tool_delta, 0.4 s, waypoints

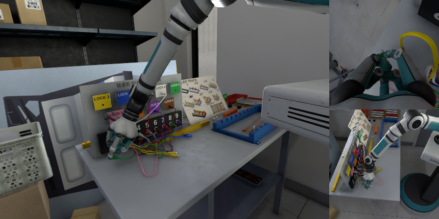R -214 319 564, -47 85 -24, 83 52 20, 24, tips 0 17 121, 10 0 145, -15 -20 75, 12 -15 97, -12 -6 146. Base. Camera 386, -2 27 96, 100 7 0

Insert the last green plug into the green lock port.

R481503466504529547507t500511482i489499494m502503516r500498496l513502493 B500500500
